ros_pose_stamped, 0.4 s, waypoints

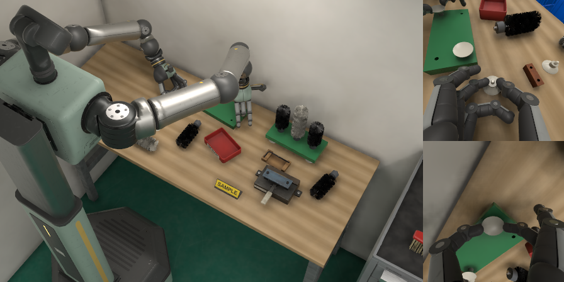R 635 -305 35, 0 0 -100, -74 -67 0, 31, tips 0 -26 129, 23 78 145, 0 23 130, -23 79 145. L 551 -51 27, -27 -71 -65, -93 36 -1, 10, tips 0 13 145, 23 -31 146, 0 -15 144, -23 22 97. Base. Camera -535 -988 1696, 48 34 -81, 55 -83 -3
right_pose: {position: {x: 0.6352, y: -0.3053, z: 0.0352}, orientation: {x: 0.914, y: -0.407, z: 0.001, w: 0.001}}
right_gripper: {position: 0.0308}
right_thumb: {thumb_x: 0.0000, thumb_y: -0.0256, thumb_z: 0.1290}
right_index: {index_x: 0.0230, index_y: 0.0780, index_z: 0.1449}
right_middle: {middle_x: 0.0000, middle_y: 0.0229, middle_z: 0.1302}
right_ring: {ring_x: -0.0230, ring_y: 0.0787, ring_z: 0.1450}
left_pose: {position: {x: 0.5507, y: -0.0505, z: 0.0274}, orientation: {x: 0.512, y: -0.749, z: 0.241, w: 0.344}}
left_gripper: {position: 0.0103}
left_thumb: {thumb_x: 0.0000, thumb_y: 0.0133, thumb_z: 0.1450}
left_index: {index_x: 0.0230, index_y: -0.0312, index_z: 0.1464}
left_middle: {middle_x: 0.0000, middle_y: -0.0147, middle_z: 0.1444}
left_ring: {ring_x: -0.0230, ring_y: 0.0217, ring_z: 0.0974}
base: {forward: 0.0000, left: 0.0000, turn_left: 0.000}

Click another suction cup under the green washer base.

right_pose: {position: {x: 0.6337, y: -0.3054, z: 0.0170}, orientation: {x: 0.914, y: -0.406, z: -0.002, w: 0.002}}
right_gripper: {position: 0.0166}
right_thumb: {thumb_x: 0.0000, thumb_y: -0.0120, thumb_z: 0.1229}
right_index: {index_x: 0.0230, index_y: 0.0777, index_z: 0.1450}
right_middle: {middle_x: 0.0000, middle_y: 0.0020, middle_z: 0.1203}
right_ring: {ring_x: -0.0230, ring_y: 0.0783, ring_z: 0.1452}
left_pose: {position: {x: 0.5497, y: -0.0502, z: 0.0562}, orientation: {x: 0.513, y: -0.749, z: 0.240, w: 0.345}}
left_gripper: {position: 0.0000}
left_thumb: {thumb_x: 0.0000, thumb_y: 0.0019, thumb_z: 0.1401}
left_index: {index_x: 0.0230, index_y: -0.0309, index_z: 0.1463}
left_middle: {middle_x: 0.0000, middle_y: -0.0024, middle_z: 0.1397}
left_ring: {ring_x: -0.0230, ring_y: 0.0216, ring_z: 0.0976}
base: {forward: 0.0000, left: 0.0001, turn_left: 0.000}
